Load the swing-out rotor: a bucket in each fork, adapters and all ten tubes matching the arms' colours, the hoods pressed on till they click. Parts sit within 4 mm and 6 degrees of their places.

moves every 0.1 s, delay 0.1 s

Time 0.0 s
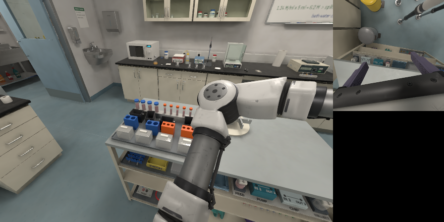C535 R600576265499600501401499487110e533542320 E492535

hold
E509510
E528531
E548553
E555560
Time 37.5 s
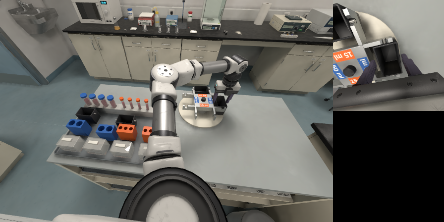C550 R578632379500600499600500493066e498565339 E506550

R479470498500497500500
R464477497500491500500
R453486496500486500500
R447493495500486500500
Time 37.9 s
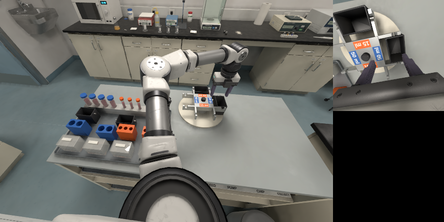C550 R569620379500600499600500499069e489558337 E506550

R445499495499487501500
R444500495499487501500e452498482
R444500495500487500500
R443500495500487500500
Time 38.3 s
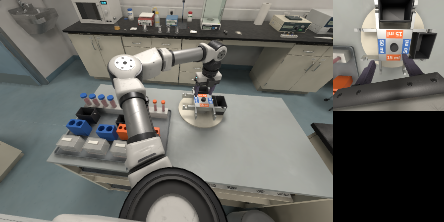C550 R546618376499600499598501520069e468555330 E506550

R443500495499487501500
R444500495499487501500
R445500495500487500500
R444500495500487500500
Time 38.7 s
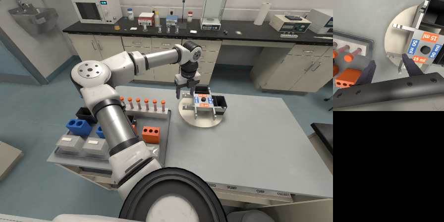C550 R521618374499600499592501538069e450553320 E506550

R444500495500487500500
R444500495499487500500
R444500495499487501500
R444500495500487501500
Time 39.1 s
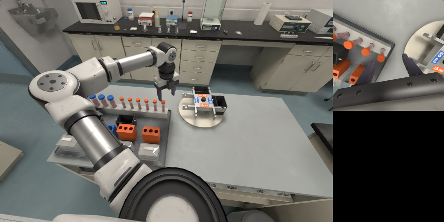C550 R498618372500600499583500556069e436552306 E506550

R444500495500487500500
R443500495500487500500e480504471
R443500495500487501500
R444500495500487501500
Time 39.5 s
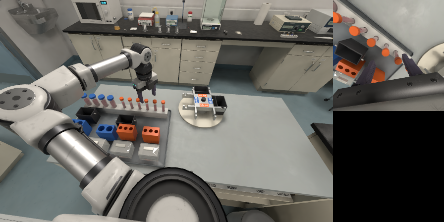C550 R473618370500600499571501571069e427553293 E506550

R444500495500487500500
R444500494500487500500
R444500494500487500500
R444500495500487501500
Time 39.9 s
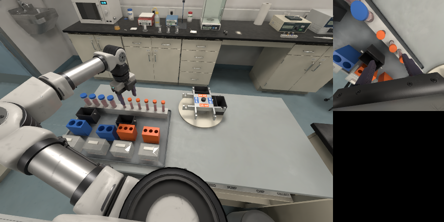C550 R450618367500600499556501583069e421554282 E506550

R444500495500487501500
R444500495500487500500
R444500494500487500500
R444500494500487501500
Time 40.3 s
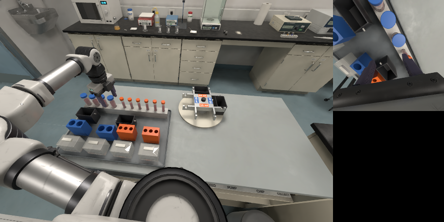C550 R426618365501600499539501592069e419555276 E506550

R444500495500487501500
R445500495500487500500
R452503495500489500500
R464506496500492501500
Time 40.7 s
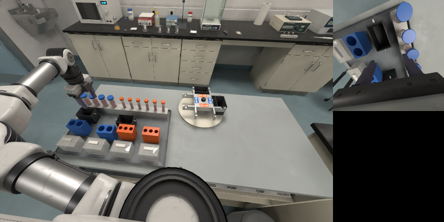C550 R402618363501600499520501598069e418557275 E506550

R478507498500495501500
R491504499
R498501500
hold
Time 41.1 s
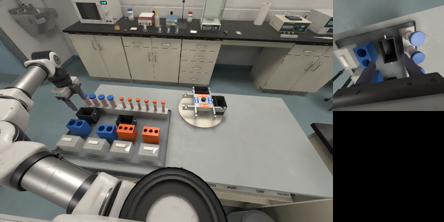C550 R391620362501600499512501599069e418559276 E506550

hold
R500512501
R499525500501499501500
R499532500
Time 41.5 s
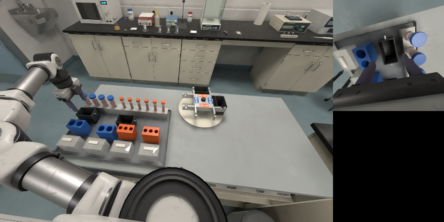C549 R391624362500600499512501599069e418560276 E506550

R500532500500500500500
R500528500
R500522500
R500512500
